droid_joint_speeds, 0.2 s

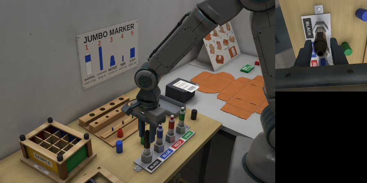R joints -11 17 -4 126 2 37 -66, 446 53 108, 0 0 -100, 95 -31 0, 33. Torso joints 512. Camera 204 667 652, 36 -79 -49, -91 -41 0

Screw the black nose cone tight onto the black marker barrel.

[0.41, 0.01, 0.46, -0.01, -0.23, 0.04, -1.88, 0.70, 0.000]
